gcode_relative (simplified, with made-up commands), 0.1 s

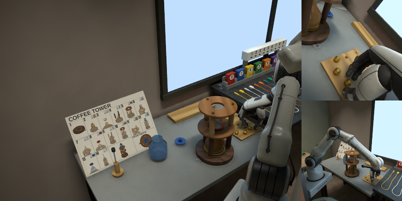R 312 -520 41, -1 1 -100, 98 18 0, 29, tips 21 41 177, 34 91 178, 9 92 178, -14 57 94, -30 56 85. Base. Camera -84 663 935, 59 -62 -52, -75 -66 -7

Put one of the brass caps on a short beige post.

G91 G1 X0.1 Y-0.2 Z-0.8 A0.0 B0.0 C0.0 S28.2
